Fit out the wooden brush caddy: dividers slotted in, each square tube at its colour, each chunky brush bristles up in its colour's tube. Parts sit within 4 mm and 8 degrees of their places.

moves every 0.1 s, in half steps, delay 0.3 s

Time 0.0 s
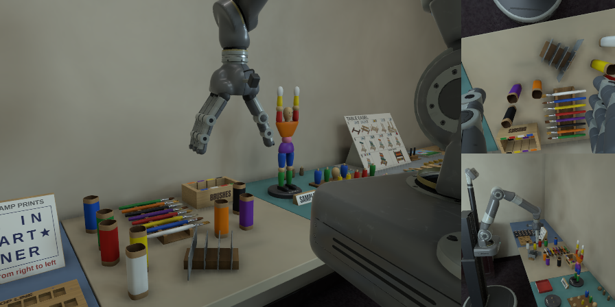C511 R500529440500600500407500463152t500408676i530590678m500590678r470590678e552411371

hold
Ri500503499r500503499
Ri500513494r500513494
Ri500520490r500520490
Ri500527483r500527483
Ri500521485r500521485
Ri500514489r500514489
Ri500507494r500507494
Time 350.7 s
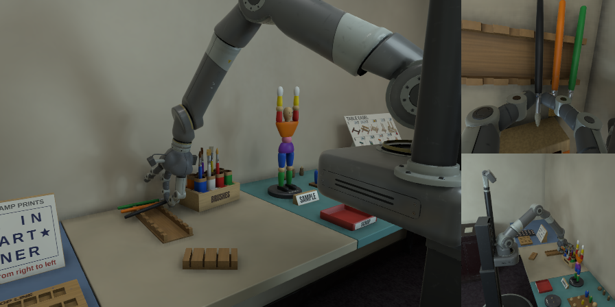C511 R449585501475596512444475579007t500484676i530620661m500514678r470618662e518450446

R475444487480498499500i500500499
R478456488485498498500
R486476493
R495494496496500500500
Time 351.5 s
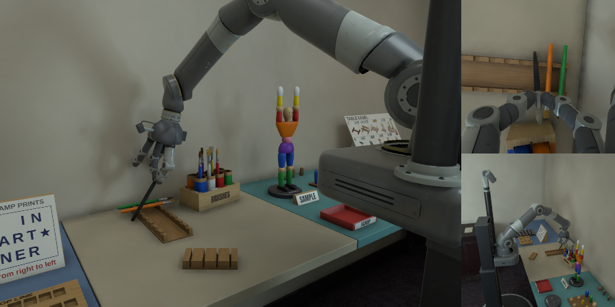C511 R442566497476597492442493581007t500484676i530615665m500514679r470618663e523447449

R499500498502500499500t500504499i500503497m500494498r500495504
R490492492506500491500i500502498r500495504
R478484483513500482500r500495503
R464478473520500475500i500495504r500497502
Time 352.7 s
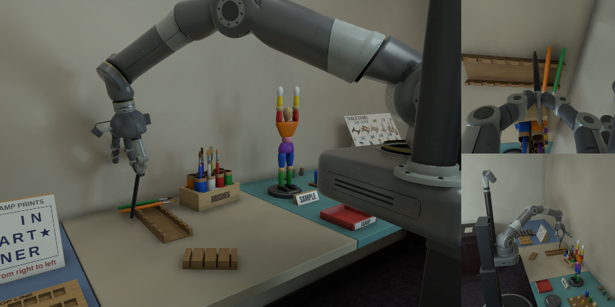C511 R429557487510598518440491580006t500484676i530612667m500513678r470610668e503459427

R551392484500562496500
R559402488500566496500
R564410497500566496500
R566418503498564494500
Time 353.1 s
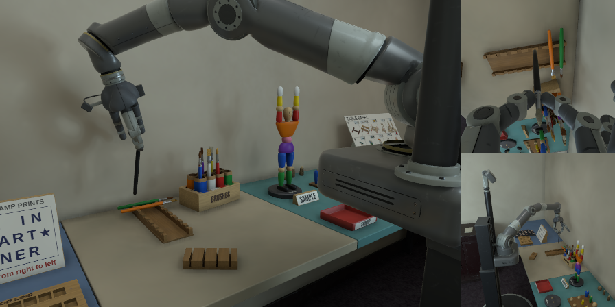C511 R433534482525595518467491594006t500484676i530610668m500513678r470610669e501460423

R566426510498566494500
R566432517497566495500
R570436524497566495500
R570442531498566497500
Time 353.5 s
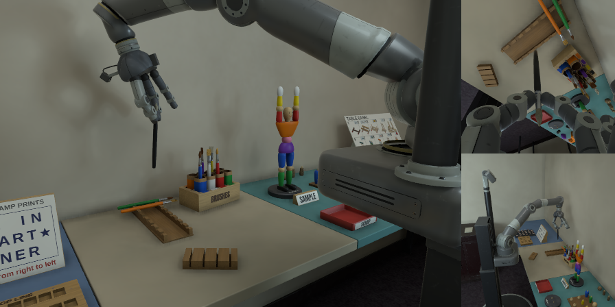C511 R446515481533594503515491598006t500484676i530610668m500513678r470610669e506453424

R570448536498566497500
R569454544495566496500
R567460550495564496500
R566468558496564498500
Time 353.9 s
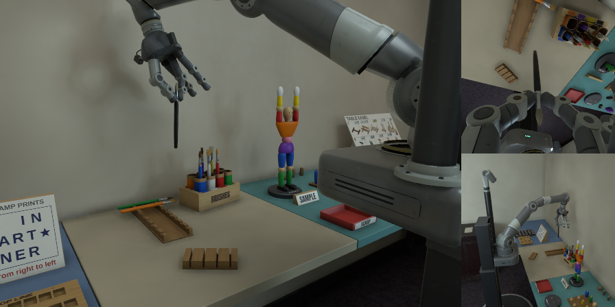C511 R459503485532594488556491582006t500484676i530610668m500513678r470610669e512447430

R563476562496564498500e542492558
R559488569496564498500e551496569
R554498577497564499500e554502570
R549508580497564499500e551512569
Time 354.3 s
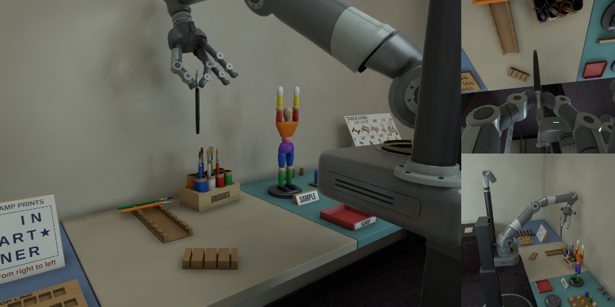C511 R475493497522593469591492540006t500484676i530610668m500513678r470610669e519444440

R541520583497564502500e543522563
R531536585497564502500e529532553
R524550582498564501500
R515564578498564501500
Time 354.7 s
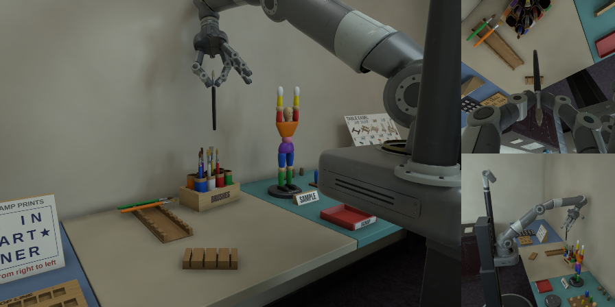C511 R486493514504592460599491491006t500484676i530610668m500513678r470610669e530445456

R508576571499562503500
R502592563501558502500
R496600550501556502500
R494586532501544502500
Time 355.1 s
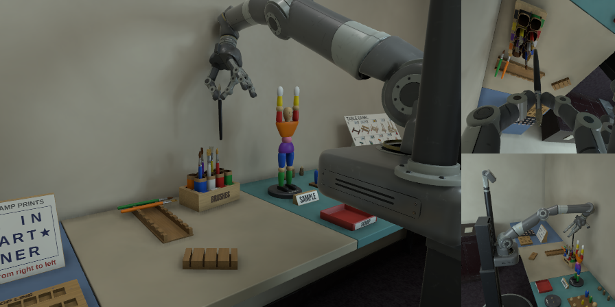C511 R490505532484590460583491445006t500484676i530610668m500513678r470610669e535453467

R494562516504528502500
R496532505504514502500
hold
R500500500502500499500
